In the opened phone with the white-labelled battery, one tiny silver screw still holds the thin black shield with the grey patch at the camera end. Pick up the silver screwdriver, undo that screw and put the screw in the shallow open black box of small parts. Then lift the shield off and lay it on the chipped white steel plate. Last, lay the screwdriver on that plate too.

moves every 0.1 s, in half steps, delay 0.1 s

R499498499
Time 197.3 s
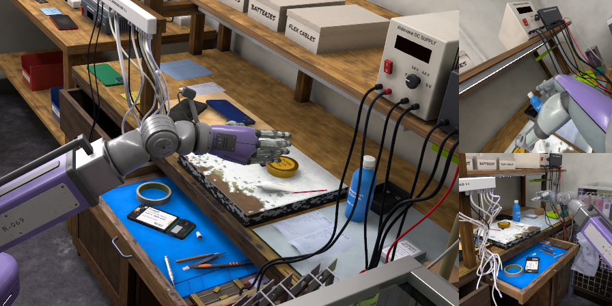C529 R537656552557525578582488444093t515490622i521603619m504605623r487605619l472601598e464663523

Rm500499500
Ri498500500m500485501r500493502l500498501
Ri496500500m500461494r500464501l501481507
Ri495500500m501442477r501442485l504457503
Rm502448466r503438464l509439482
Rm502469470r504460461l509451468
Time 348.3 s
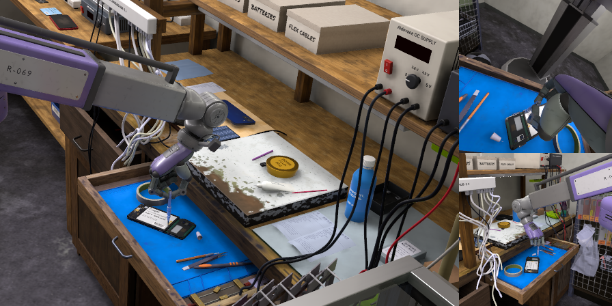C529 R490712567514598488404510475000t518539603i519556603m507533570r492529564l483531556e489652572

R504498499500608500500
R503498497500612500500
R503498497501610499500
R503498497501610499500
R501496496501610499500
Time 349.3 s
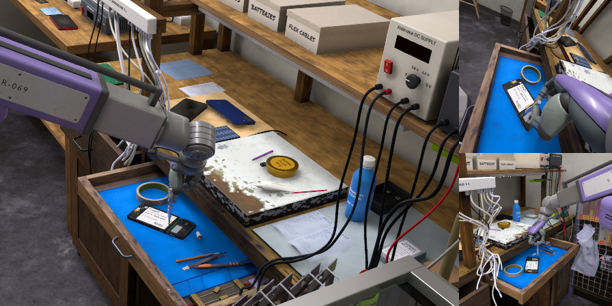C529 R491712567484598489503511599000t518539603i519556603m507533570r492529564l483531556e480650537

R497498494500612497500
R496498493500606497500
R496498496500582497500
R497498497500556497500
R499502499500534497500
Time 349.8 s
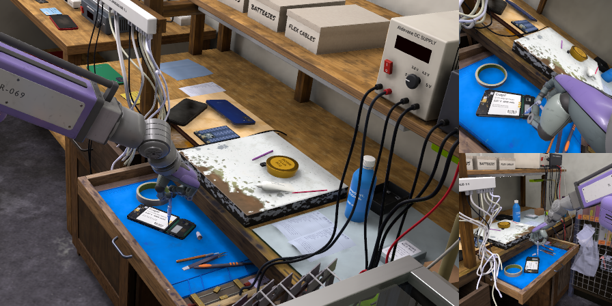C529 R491712566481598506580511559000t518539603i519556603m507533570r492529564l483531556e459649536

R499506499499520499500
R499506499499510499500
hold
hold
hold
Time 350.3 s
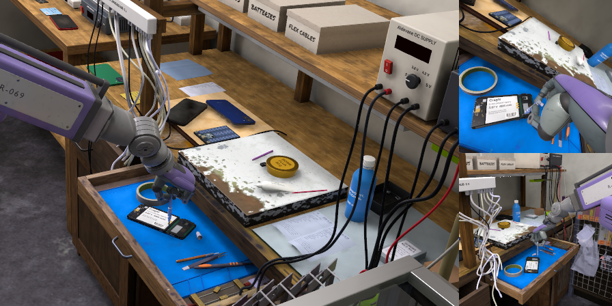C529 R491713567484598509589510544000t518539603i519556603m507533570r492529564l483531556e455649538

R499500499
R499502499
R499502499
R499502499
R499500499500494500500
R500500500500488500500
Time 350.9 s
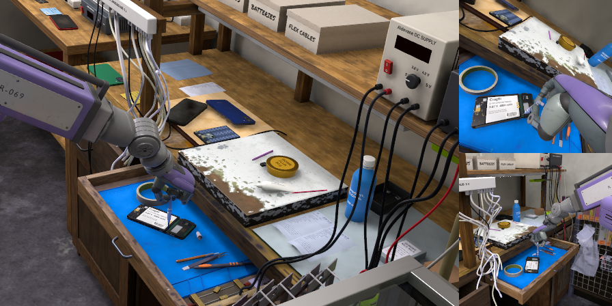C529 R490714567484598509589510544000t518539603i519556603m507533570r492529564l483531556e455650538

R500500500501474501500
R500500500501464501500
R500500500500458500500
R500500500500456500500
R500500500500454500500
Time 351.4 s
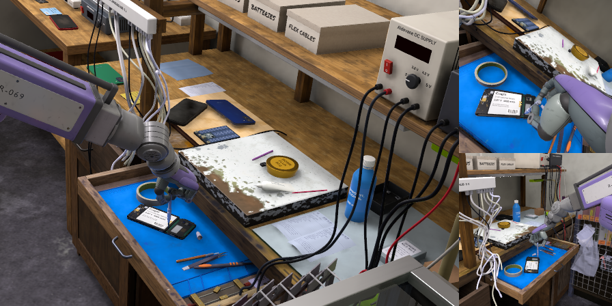C529 R490714567482598504574511566000t518539603i519556603m507533570r492529564l483531556e460650536

R501500499500456500500
R501500499501456501500
R499500499501456501500
R500500500500456500500
R500500500500456500500
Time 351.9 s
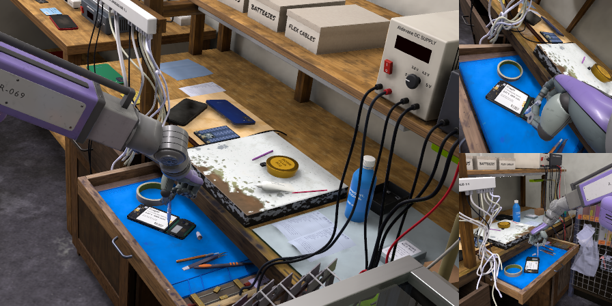C529 R491714567482598497543511589000t518539603i519556603m507533570r492529564l483531556e469651534

R500500500500456500500
R499500499501456501500
R499500499500458500500
R500500500500456500500
R500500500500456500500
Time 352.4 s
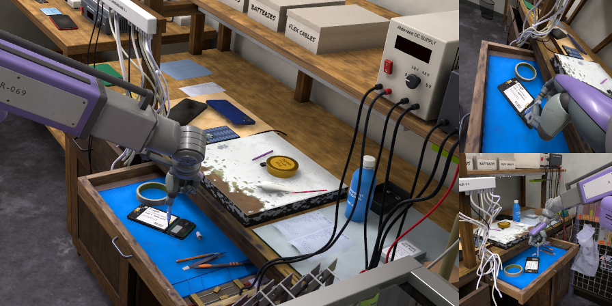C529 R491714567484598491507511599000t518539603i519556603m507533570r492529564l483531556e478652536

R500500500499456501500
R499500499499458501500
R500500500500458500500
R499500499501466501500
R497498500501476501500
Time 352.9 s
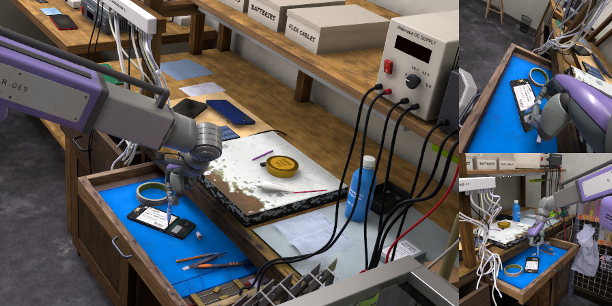C529 R491714567489598485470511595000t518539603i519556603m507533570r492529564l483531556e486652541

R497498500500486500500
hold
hold
R499500499499496501500
R499500499500488500500
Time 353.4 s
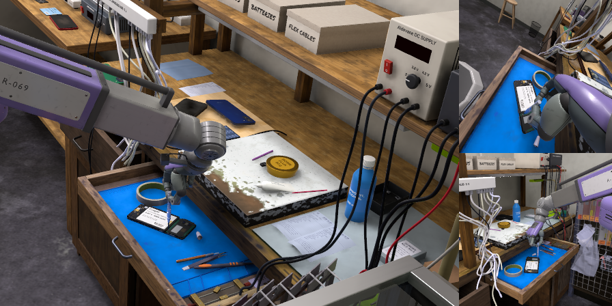C529 R491714567490598484462511592000t518539603i519556603m507533570r492529564l483531556e488652543

R500500500500478500500
R500500500500472500500
R500500500500468500500
R499500499500466500500
R499500499500466500500
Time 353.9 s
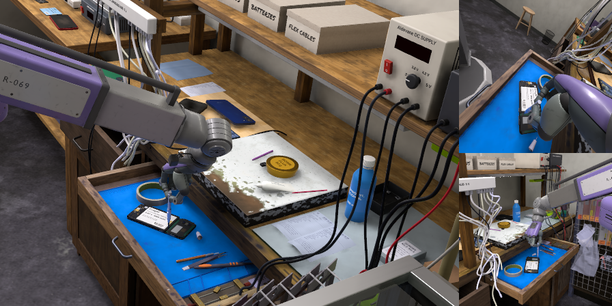C529 R491714567493598482443511581000t518539603i519556603m507533570r492529564l483531556e491653546

R499500499500466500500
R499500499500466500500
R499500499500466500500
R499500499500466500500
R499500501500466500500
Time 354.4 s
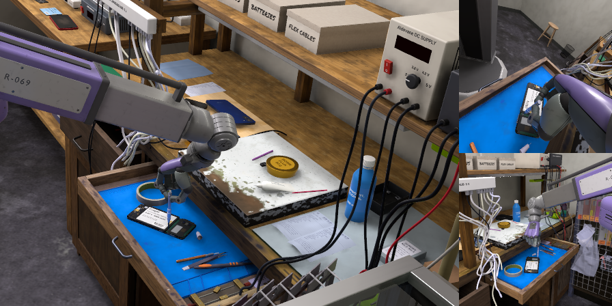C529 R491714567499598481422511561000t518539603i519556603m507533570r492529564l483531556e494653552

R499500499500466500500
R499500499500466500500
R499500499500466500500
R499500499500468500500
R499500499500468500500
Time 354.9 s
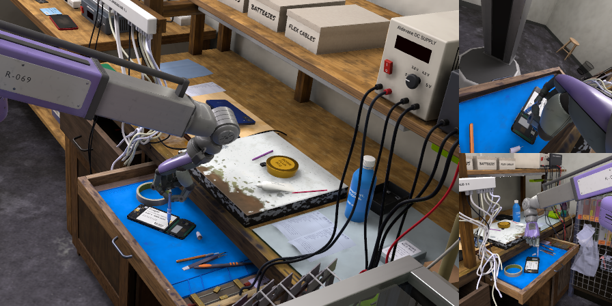C529 R491714567504598482407511535000t518539603i519556603m507533570r492529564l483531556e495653559

R499500499500466500500
R499500499500466500500
R499500499500466500500
R499500499500472500500
R499500499500478500500
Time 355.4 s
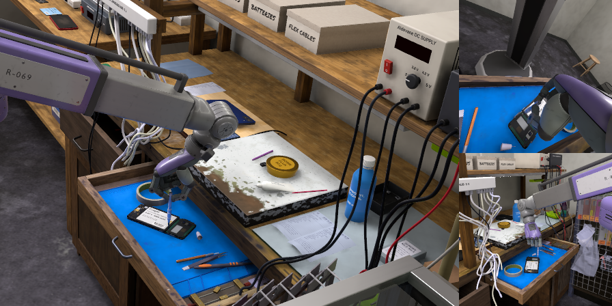C529 R491714567509598484401510507000t518539603i519556603m507533570r492529564l483531556e494653565

hold
R499500499499496499500
hold
R499498499500500500500
hold
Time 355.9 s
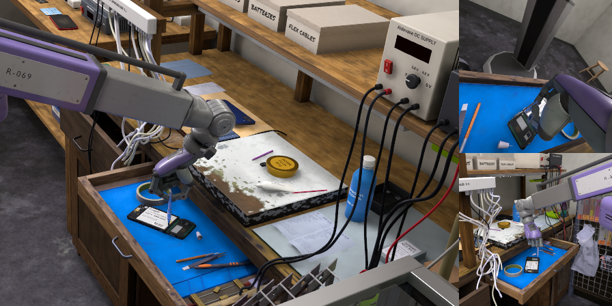C529 R491714567511598484401511500000t518539603i519556603m507533570r492529564l483531556e492653567

R500496500
R500490500
R499484490500508500500
R494480475500524500500
R492484460500538500500
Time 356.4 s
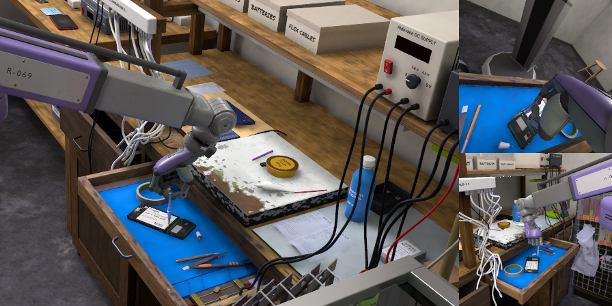C529 R491712566510598484401510504000t518539603i519556603m507533570r492529564l483531556e493652567

R490492453500550500500
R490498448500556500500
R490498445500558500500
R490498445500556500500
R490500445500556500500
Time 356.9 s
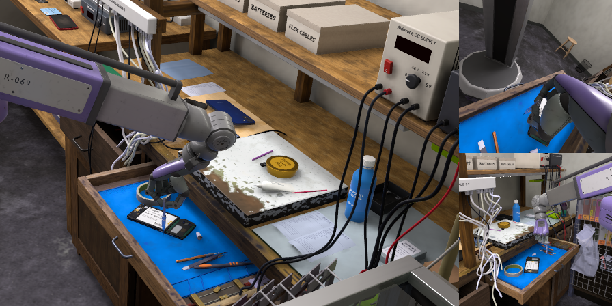C529 R488711554502598481412510547000t518539603i519556603m507533570r492529564l483531556e492650548

R488500445500558500500
R488500445499558499500
R490506453499548499500
R494516469501530499500
R497524486501514499500
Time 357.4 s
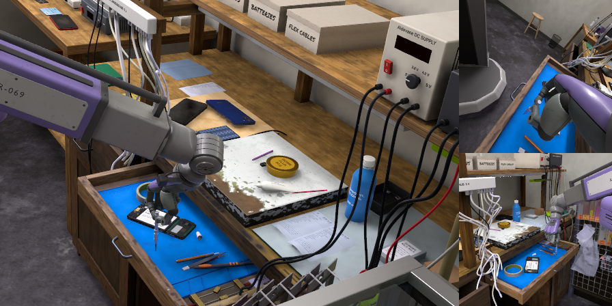C529 R486712541493598482443511581000t518539603i519556603m507533570r492529564l483531556e486650526

R499524493
R500518497
R499508499
hold
hold
hold
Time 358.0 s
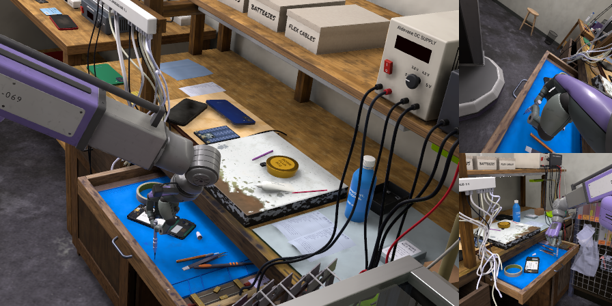C529 R486716540493598483446511583000t518539603i519556603m507533570r492529564l483531556e485654524

R507502504t501515489i503488492
R517502511504500499500t500511492i502491495
R530506519507498496500t500509494i501493497
R537510523509498494500t500507495i501495498
R542518526510498493500t500506496i501495498
R542524526511500492500t501505497i501496498
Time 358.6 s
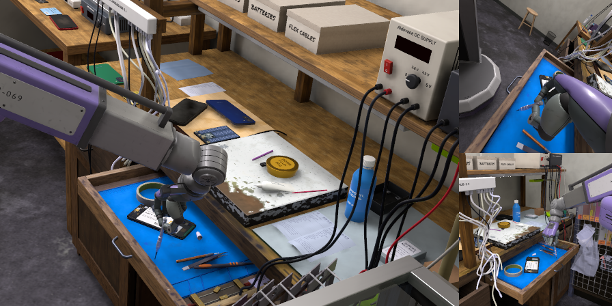C529 R491717544495599486445509583000t517539603i519557604m507533570r492529564l483531556e489655525

R541530524511500492500t501504498
R537536523513500493500t501503498m500500501r499500500l501500502
R530540519513498493500m500500503l501500503
R524542516511500492500i500496498m500500504r499500501l501500504
R518540513510500493500m500500504r500500502
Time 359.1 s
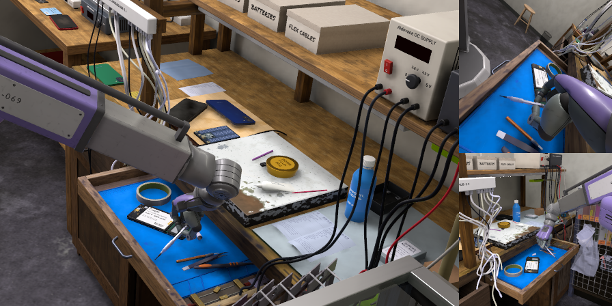C529 R501725551501600496445504584000t517539603i519557604m507533571r492529565l483531557e497663527

R514538509509500494500t500503499m500501503l500500504
R508534506507500496500i501497498m500501503r500500501
R504530501507500496500r499500501
R500518500t501503499m500500502l501500502
hold
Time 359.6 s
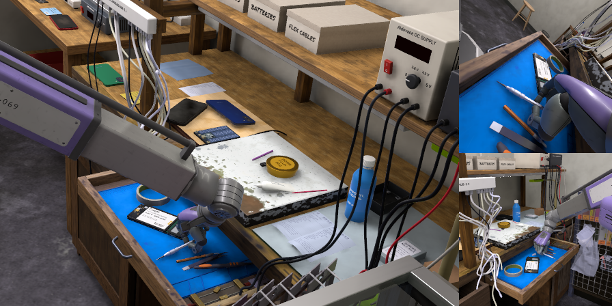C529 R505735553505600503445500584000t517538603i519557604m507533576r492529568l482531561e499673526

Rm500500501l501500502
hold
Rr500501500
Rt500501499i500499499r500501500l500500501
Rt499500500i500500499r500500499l500500499
Rt500499500i500501500r500499499l500500499
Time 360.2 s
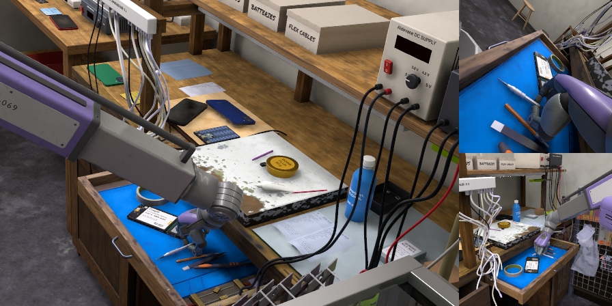C529 R505736553506600504445500584000t517538604i519557604m507533577r492530570l482530563e499673526

hold
Rt500498500i500501501
Ri500502501
Rt500495501i499504501
Ri499504501
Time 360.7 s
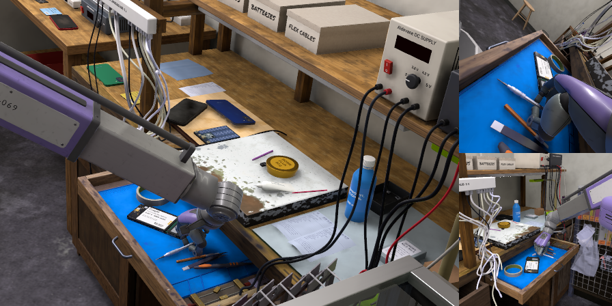C529 R505736553506600504445500584000t517536603i520559604m507533577r492529569l482530561e498673526

Rt500495501i499504501
Rt501496500i500501500
R501500499l500500501
R501492499
R500484497
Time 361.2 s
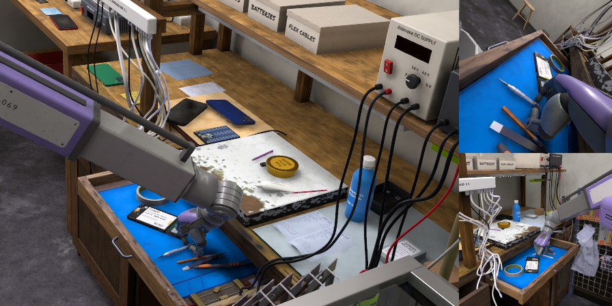C529 R505736553506600503445500584000t518532603i519562605m507533577r492529569l482530562e498673526

R500476497t500500501m500500501r500500501l501500502
R496472501500496500500t500502500m500501505r500501503l501501502
R490474507499492499500m499502507l500502504
R482480518496480499500m499502507r500501503l500502505
R469488531492466497500t499501500m500501503r499501503
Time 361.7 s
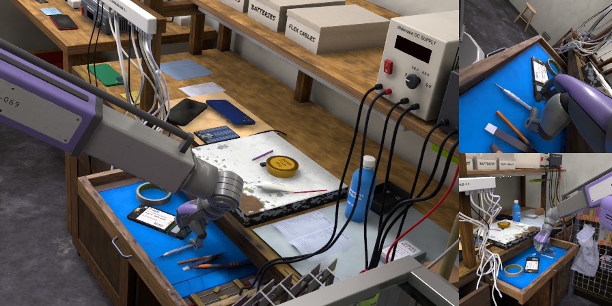C529 R504730554506600503442501582000t518533603i519562604m506534583r492530572l482531565e498668527

R459492541490456496500m500501503r499501503
R456494544487454496500m500501502r500501503l500501502
R457496542489454497500
R459500541489456497500r500500502l500500502
R467502530492466497500l500500502
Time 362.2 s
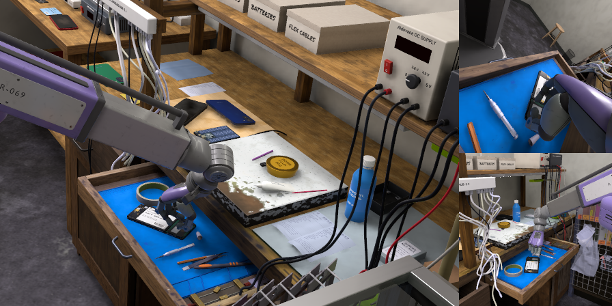C529 R494729564510599496416510554000t517534604i519562604m506536586r492531577l482533569e494665545

R482502515496482499500
hold
Rl501500501
hold
hold
R500510500
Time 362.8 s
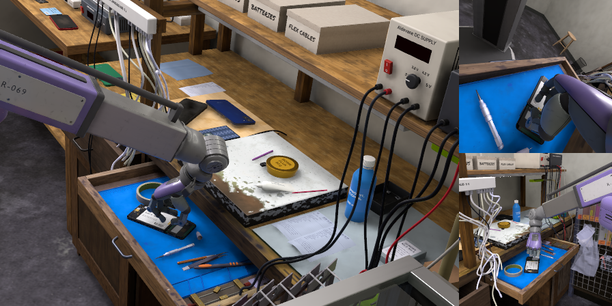C529 R491729567511599494411512543000t517534604i519562604m506536587r491531579l482532570e491665553

R500520500
R500522500
R499516499
R500510497
R501506499
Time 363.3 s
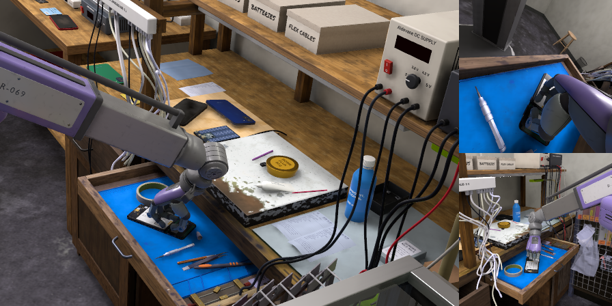C529 R491734568511599494411512543000t517534604i519562604m506536587r491531579l482532570e491669553

R501504499i499500501
Ri499501501
hold
Ri499501502
Ri499502502
Rt500503500i500498501
Rt500505500i500497500
hold
Ri500496500
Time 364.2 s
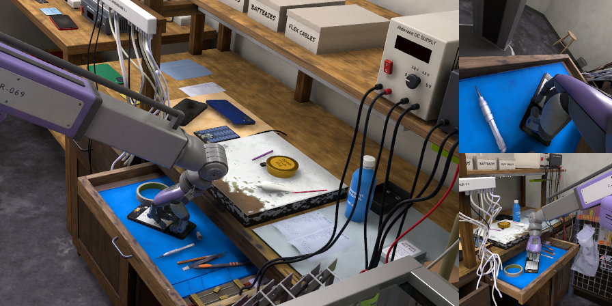C529 R491734568511599495411512543000t517536604i519559603m506536587r491531579l482532570e492669553

Rt500502500i500497500
Ri500497500
Rt501502500i500501501
Rt501503500
Rt501500500i500500501
Rt500500498i500497499m500500499r500500498l500500499
R499498499t500501497i500496498m500498496r500499496l501499496
R499494499t500502498i501496498
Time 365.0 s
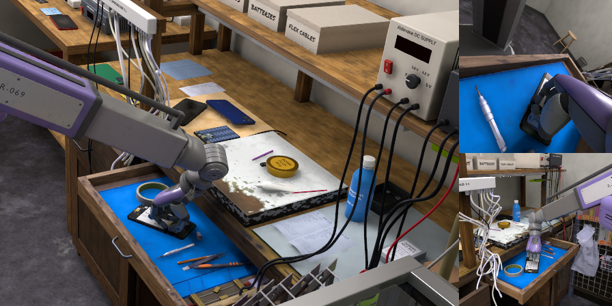C529 R491734568511599495411512544000t518540604i519557603m506536586r491531578l482532570e492669553

R500490497t500502499m500498496r500499496l502499496
R500488500t500502500i500498499m500498496r500499496l502500496
R500490500t500502500m500498496r500499496l501500496
Rt500501500i500499500m500499496r500499496l501499496
Rt500501500r500499496l500500498
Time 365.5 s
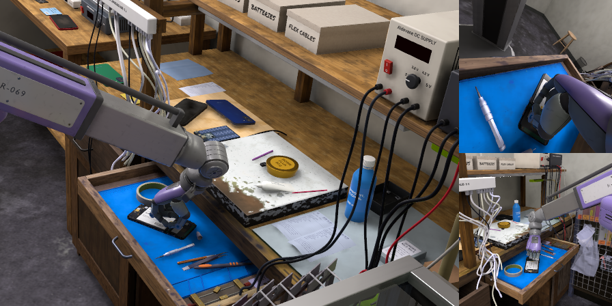C529 R491733568511599495411512544000t518541602i520554602m506533580r492530573l483531563e491668553

Rm500501498r500500497l500500501
hold
Rm500501500
Rt500499500i500501500m500501503r500501501l500500502
Rt500496501i499505501r500501503l500501506
Rt500493501i499507502m500501503r500502507l499501505
Ri499506502m500501503
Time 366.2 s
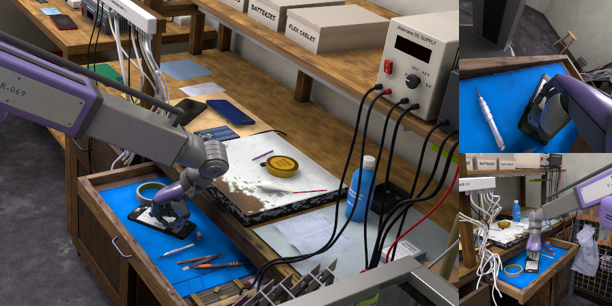C529 R491733568511599495411512543000t518539603i519557603m506534580r492530573l483531565e492668553

Rm500501503l500501502
R499500499m500501503l500501504
R499504499m500501503
R499510499m500501503
R500512497
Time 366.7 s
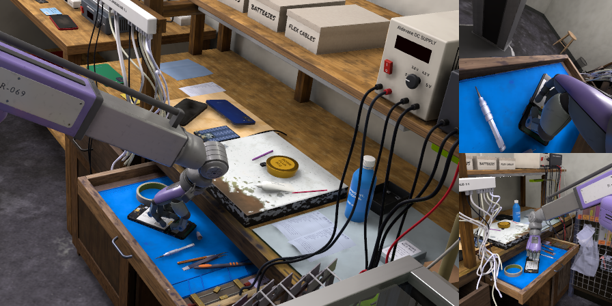C529 R491733568511599495411512543000t518534604i519561604m507536584r492531578l482532570e491668553

R501510499m500501502
R501508499
hold
Ri499502502
Ri499503503
hold
Rt500503500i500499502
Rt500505500i500497501
hold
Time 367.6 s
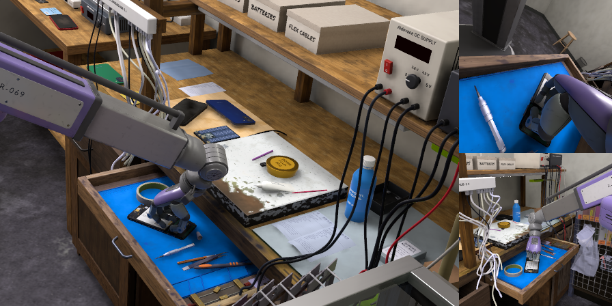C529 R491734568511599495411512544000t518535604i519560602m507537586r492531578l482532570e492670553

Ri500497501
Rt500502500i500497501
Rt500497500i500501502
Rt500500499i500499501m500499499r500499499l501500499
Rt500502498i500498500m500498496r500499496l501499496
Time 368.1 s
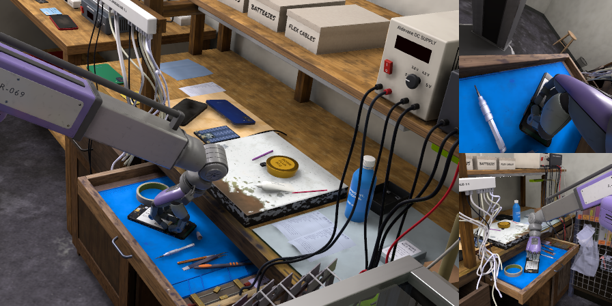C529 R491735568511599494411512544000t518538604i520555602m507537586r492531578l482532570e492670553

hold
Rt500503498i500497499m500498496r500499496l501499496
Rm500498496r500499496l501499496
Rm500498496r500499496l501500496
Rm500499496r500499496l501500496
Rm500499496r500499496l501500497
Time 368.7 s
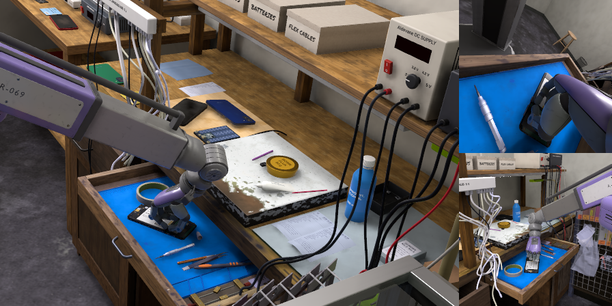C529 R491735568511599494411512544000t518539603i520555602m507533580r492530572l483531563e492670553

R500500497m500499496r500499496l501500497
R500498497m500499496r500499496
R500494497m500500497r500500497
R500492497m500500497r500500497
R501490499t500504499i500497499
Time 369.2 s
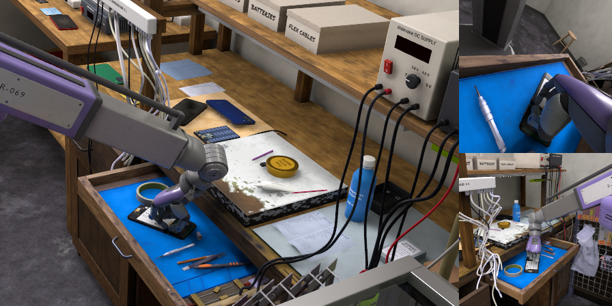C529 R491734568511599494411512544000t517539603i520554602m507532574r492528567l483531559e491669553

R500492500r499501498
R499494499i500498499
Rt500501500i500499500m500501502r499501499l500500502
Rm500501503r500500501l500500503
Rm500501504r500500502l500500504
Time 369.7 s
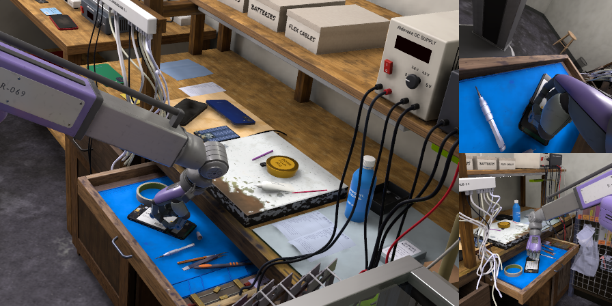C529 R491733568511599495411512543000t517541603i520553602m507532573r492529567l483531559e491668553

hold
Ri500499500m500501503r500500501
Rt500498500i499503500m500501503r500501503l500501504
Rt500494501i499507501m500501503l500501505
Rt501493503i499508502m499501503r499501503l500501505
Rt500495502m499501503r499501503l500501504
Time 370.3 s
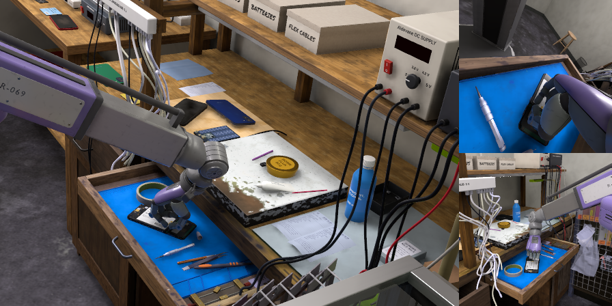C529 R491733568511599495411512543000t517538603i519558603m507534579r492530572l482531565e491668553

Rt500498500m500501503r499501503
Rm500501503r500501503l500501502
Rm500501503l500501502
R501498499504500507500m500501503r500500502
R501498499510500518500
R501500499510500521500m500501502
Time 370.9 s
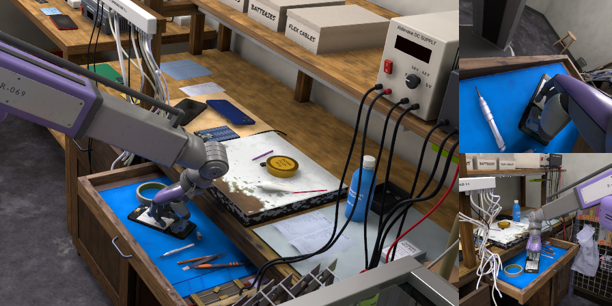C529 R491733568509599495411511544000t517535604i519562605m506536584r491532577l482533569e492669552

R501506499m500500502l501500502
R499508499
R499508499l500500501
R499504499
hold
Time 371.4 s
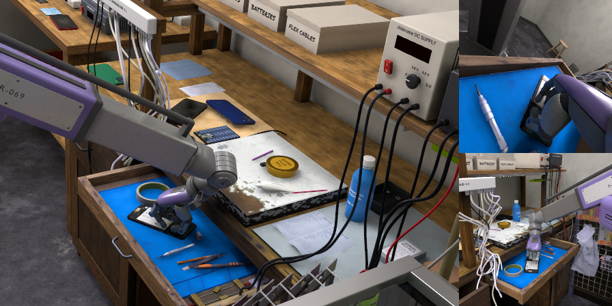C529 R491734568500600500410500544000t517534604i519561604m507536587r491531579l482533570e497672551

hold
Rt500503500i500497500
Rt500505500i500496500
hold
Ri500496500
Rt500502500i500496500
Ri501496499
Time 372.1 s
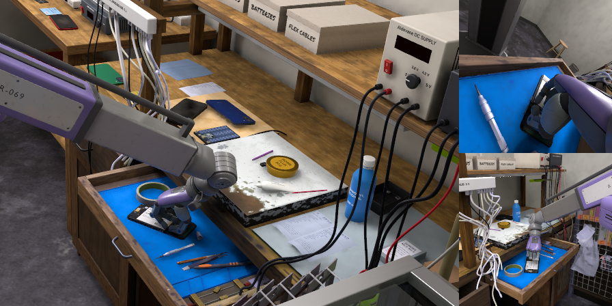C529 R491735568500600500410500544000t517539604i519557603m507536587r491531579l482533570e497672551

Rt500498500i500499500
Rt501500498i501497498m500500499r500499498l501500499
Rt501501498m500499496r500499496l501499497
Rt501503498i501496498m500498496r500499496l501499496
Rm500498496r500499496
Rm500499496r500499496l501499497
Rt500504498i500496497m500499496r500499496
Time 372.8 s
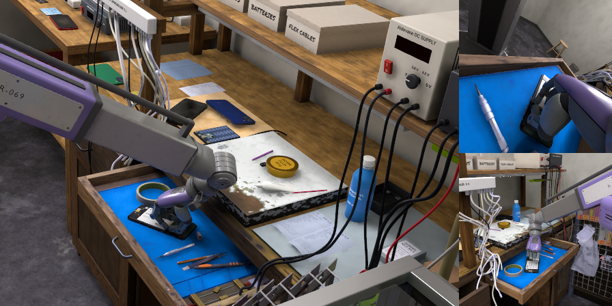C529 R491735568500600500410500544000t518539603i520555603m507534582r491530575l482532566e497673551

Rt500505498i501495497m500499496r500499496l501500497
R499498499t500504498i501495498m500499496r500499496l501500497
R499496499m500500498r500500497l501500499
R499494499t500501500i500499500r500500497
R499492499t500502500r500501498
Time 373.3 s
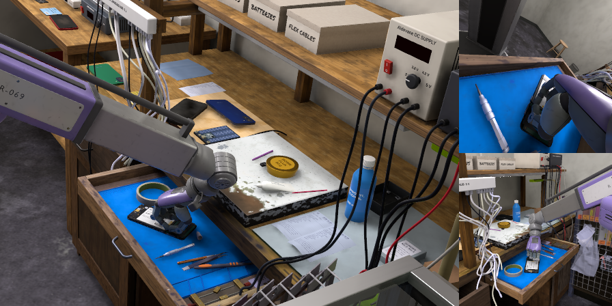C529 R491735568500600500410500544000t518541603i521552602m507533577r492529570l483531562e497673551

Rm500500501r500501499
Rt500502499l500500502
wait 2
Rt500501499i500499500m500500501r499500500
Rt500498500i499504501m500501504r500500503l501501502
Rt500494500i499509502m500503508r500500505l500501502
Rt500493501i498510502m500503508r500500505l500501502
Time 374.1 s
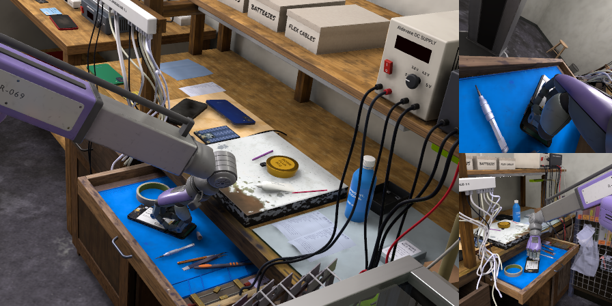C529 R491734568500600500410500544000t518540604i520553603m507533579r492530571l482531563e497672551

Rm500501504r500501503l500500502
Rt500497500m499501502r500501503l500501506
hold
hold
R500494500
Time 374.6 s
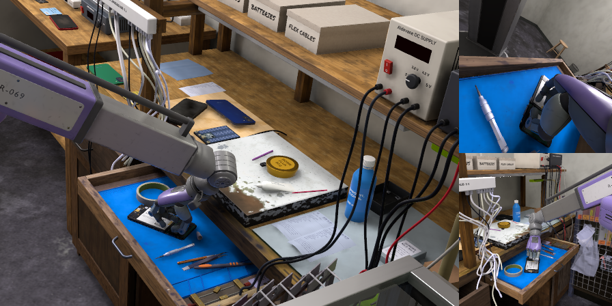C529 R491734568500600500410500544002t518533604i518563605m506536587r492531578l482532569e497672551

R500486500
R499478499
R499470499
R499472499
hold
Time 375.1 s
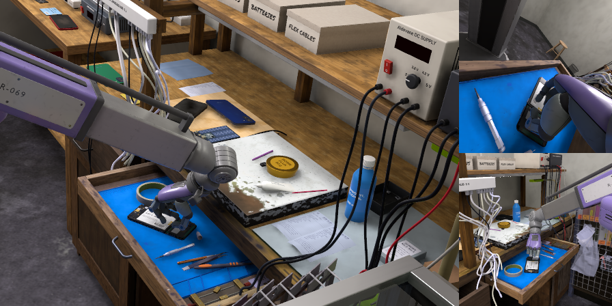C529 R491730568500600500410500544002t518533604i518563605m506537587r492531578l482532570e497669551

hold
hold
R500492497t500498500i500502500
R500486497
R504488493503506500500i500501500
